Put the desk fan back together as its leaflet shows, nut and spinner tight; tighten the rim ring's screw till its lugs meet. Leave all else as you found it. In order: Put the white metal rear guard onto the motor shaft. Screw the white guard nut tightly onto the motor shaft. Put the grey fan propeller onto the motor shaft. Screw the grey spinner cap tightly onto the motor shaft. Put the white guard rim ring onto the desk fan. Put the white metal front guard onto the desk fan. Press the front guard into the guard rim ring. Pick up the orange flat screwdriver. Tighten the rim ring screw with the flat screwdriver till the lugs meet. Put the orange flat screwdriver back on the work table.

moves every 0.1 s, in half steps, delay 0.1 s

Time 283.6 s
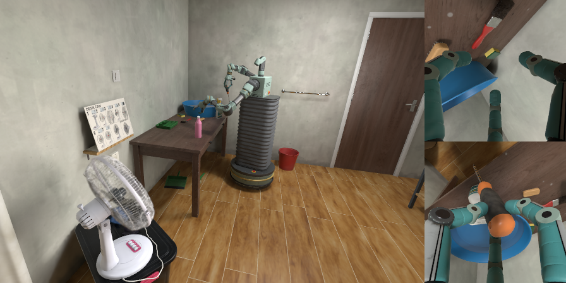C520 R543576925489599500404489474026t500481645i520511646m482511646e592525981 L456634869436556553430485430070t500543646i537478647m463479647e541615788

L487456529523486537500e507510504
L496448534525492538500e507508504
L503442538524500540500e505506503
L511434540523506542500e504504502
L517430541522512543500e501502498
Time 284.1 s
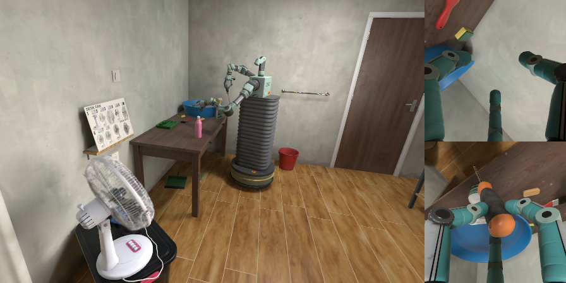C520 R543576925489599500404489474026t500481645i520511646m482511646e592525981 L454623876422527556438480424070t500543646i537478647m463479647e543617788

L522426539520516544500e499498497
L526426536515520544500e496494495
L529426531509522543500e494490494
L531430528504526543500e490486493
Rt501526485i457481466m541481466 L532436526498528542500e489484492
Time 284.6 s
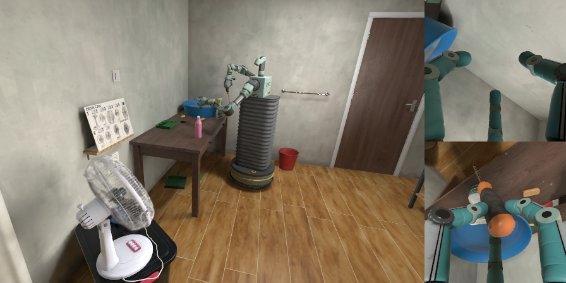C520 R543576925489599500404489474026t500481645i520511646m482511646e592525981 L459607884427497568436468430070t500543646i537478647m463479647e542615786

L533444524492528541500e489482492
L533454520488528539500e487480491
L532462517482526538500
L531476514478526534500
L528488510475524530500
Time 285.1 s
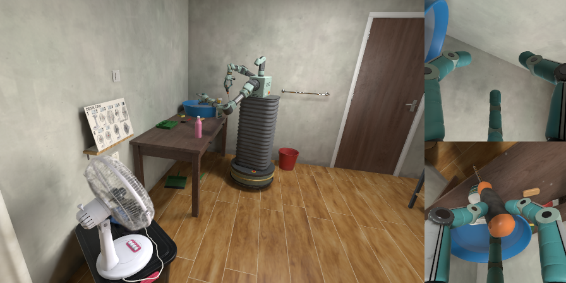C520 R543576925489599500404489474026t500481645i520511646m482511646e592525981 L465598888444486582436445447070t500543646i537478647m463479647e540610783

L525498509473524526500e490482493
L520508504470522523500e491484495
L516518499467518519500e491484495
L514524496467514516500e490482493
L510526494467512514500e489482494
